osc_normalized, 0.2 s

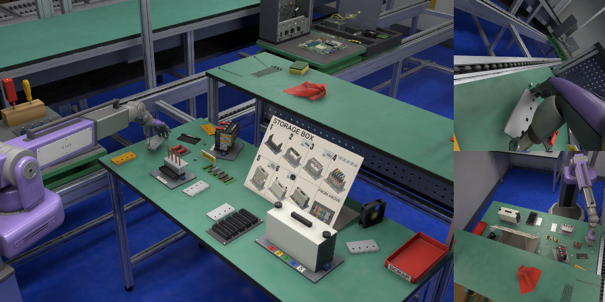R 806 97 41, 1 -14 -99, 98 18 -1, 93, tips 15 -8 122, 21 102 119, 4 104 124, -13 112 115, -32 108 94. Base. Camera -650 -1228 1165, 72 47 -52, 55 -84 0

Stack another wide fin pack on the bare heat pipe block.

[-0.037, -0.078, 0.061, 0.000, 0.002, -0.194, -0.75, 0.000, 0.000, 0.000, 0.000, 0.000, 0.000, 0.000, 0.000, 0.000, 0.000, 0.000, 0.000, 0.000, 0.000, 0.000, 0.000, 0.000, 0.000]
